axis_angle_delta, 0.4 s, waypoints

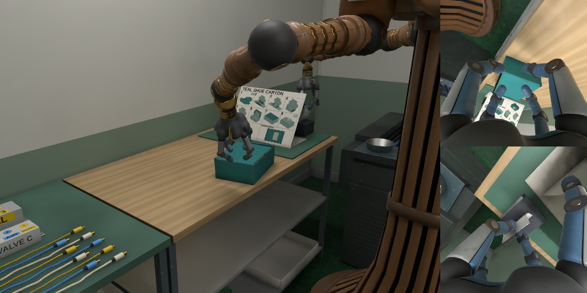R 697 -390 167, -9 -2 -100, 98 15 -10, 0, tips 0 -5 177, 124 0 173, 0 9 178, -124 0 174. L 445 419 170, 13 -38 -92, 3 93 -38, 59, tips 0 40 179, 39 0 179, 0 -39 179, -39 0 179. Base. Camera -473 1322 642, 71 -63 -33, -67 -75 -1

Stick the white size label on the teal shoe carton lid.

right position: -0.8 -2.8 4.6; rotation: 0.19 -0.98 0.00 8.7; thumb: 0.0 1.0 -0.7; index: -0.9 0.0 0.4; middle: 0.0 -1.9 -1.2; ring: 0.3 0.0 0.1
left position: 0.0 0.0 0.0; gripper: 5.9; thumb: 0.0 -0.1 0.0; index: 0.0 0.0 0.0; middle: 0.0 0.1 0.0; ring: 0.0 0.0 0.0
base: 0.0 0.0 0.0
